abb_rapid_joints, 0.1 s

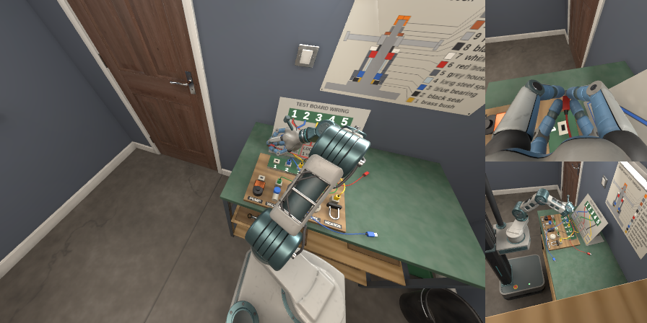R joints -63 87 41 86 -71 38 86, 578 239 145, 15 75 -65, 60 -59 -54, 19, tips 0 -17 155, 14 0 154, 0 20 157, -20 0 157. Torso joints 564. Base. Head 20 52. Camera 11 188 709, 58 21 -79, 33 -94 0
MoveAbsJ [-62.7,87.0,41.2,86.3,-70.8,38.0,86.0], vmax, fine, tool0;
g_MoveTo 18.9;
Set_thumb [0.0,-17.5,155.4];
Set_index [14.2,0.0,154.5];
Set_middle [0.0,20.4,157.2];
Set_ring [-20.3,0.0,157.3];
Set_torso [563.9];
Set_base [0.0,0.0,0.0];
Set_head [19.5,52.1];

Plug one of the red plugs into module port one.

MoveAbsJ [-64.4,87.1,39.4,86.2,-67.3,40.0,85.9], vmax, fine, tool0;
g_MoveTo 4.1;
Set_thumb [0.0,-18.2,155.4];
Set_index [13.9,0.0,154.3];
Set_middle [0.0,14.5,154.7];
Set_ring [-14.4,0.0,154.8];
